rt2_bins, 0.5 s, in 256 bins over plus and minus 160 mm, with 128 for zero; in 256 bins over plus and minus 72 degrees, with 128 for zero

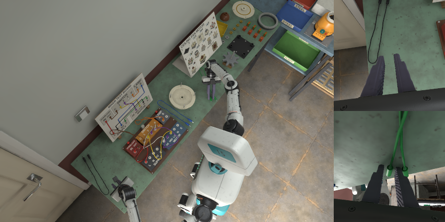R 228 -589 17, -34 54 -77, -85 -53 0, 23. L 541 269 189, 48 -13 -87, -26 -97 1, 20. Base. Camera 245 379 1825, 12 -37 -92, -91 -41 5

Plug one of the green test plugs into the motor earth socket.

0 128 128 130 128 128 128 254 128 128 128 128 128 128 216 128 128 128
